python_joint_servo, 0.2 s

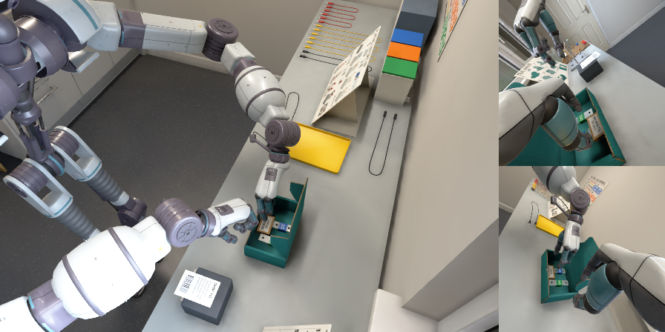R joints 85 49 -79 113 60 -44 8, 684 -51 999, 22 7 -97, 52 84 17, 20, tips 21 30 153, 23 86 155, 8 54 93. L joints 77 46 -76 91 101 -50 -58, 703 119 882, 11 -9 -99, -6 99 -9, 37, tips 21 -19 154, 21 -97 155, 9 -54 92. Torso joints 521. Base. Camera 890 -460 1878, -24 56 -79, 92 38 -1
right.servo_j([1.476, 0.853, -1.383, 1.965, 1.045, -0.764, 0.140])
right.gripper.move(0.020)
right.move_thumb(0.021, 0.030, 0.153)
right.move_index(0.023, 0.086, 0.155)
right.move_middle(0.008, 0.054, 0.093)
left.servo_j([1.351, 0.805, -1.334, 1.589, 1.761, -0.869, -1.010])
left.gripper.move(0.037)
left.move_thumb(0.021, -0.019, 0.154)
left.move_index(0.021, -0.097, 0.155)
left.move_middle(0.009, -0.054, 0.092)
torso.move(0.521)
base.move(0.000, 0.000, 0.000)

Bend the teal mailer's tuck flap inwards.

right.servo_j([1.481, 0.743, -1.356, 1.947, 0.896, -0.856, 0.338])
right.move_thumb(0.022, 0.030, 0.153)
right.move_index(0.022, 0.086, 0.155)
right.move_middle(0.008, 0.055, 0.093)
left.servo_j([1.320, 0.861, -1.303, 1.632, 1.773, -0.818, -1.051])
left.gripper.move(0.026)
left.move_thumb(0.021, -0.028, 0.154)
left.move_index(0.021, -0.091, 0.155)
left.move_middle(0.009, -0.054, 0.093)
